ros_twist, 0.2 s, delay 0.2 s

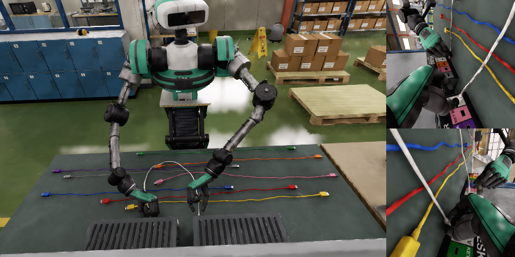R 615 -146 13, 70 13 -70, -17 98 1, 4, tips 15 33 124, 15 61 126, 6 43 74, -10 40 66, -21 39 59. L 602 44 65, 71 -1 -70, 1 100 1, 11, tips 16 -28 124, 15 -65 125, 7 -43 74, -10 -40 66, -21 -39 60. Base. Camera 1079 38 795, -81 0 -59, 2 100 -3

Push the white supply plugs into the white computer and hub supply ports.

right_twist: {linear: {x: 0.000, y: 0.000, z: 0.000}, angular: {x: 0.00, y: 0.00, z: 0.00}}
right_gripper: {position: 0.000}
right_thumb: {thumb_x: 0.005, thumb_y: 0.018, thumb_z: -0.008}
right_index: {index_x: 0.006, index_y: -0.018, index_z: -0.008}
right_middle: {middle_x: 0.000, middle_y: 0.000, middle_z: 0.000}
right_ring: {ring_x: 0.000, ring_y: 0.000, ring_z: 0.000}
right_little: {little_x: -0.003, little_y: 0.001, little_z: -0.005}
left_twist: {linear: {x: 0.000, y: 0.000, z: 0.000}, angular: {x: 0.00, y: 0.00, z: 0.00}}
left_gripper: {position: 0.011}
left_thumb: {thumb_x: 0.000, thumb_y: 0.000, thumb_z: 0.000}
left_index: {index_x: 0.000, index_y: 0.000, index_z: 0.000}
left_middle: {middle_x: 0.000, middle_y: 0.000, middle_z: 0.000}
left_ring: {ring_x: 0.000, ring_y: 0.000, ring_z: 0.000}
left_little: {little_x: 0.000, little_y: 0.000, little_z: 0.000}
cmd_vel: {linear: {x: 0.000, y: 0.000}, angular: {z: 0.00}}
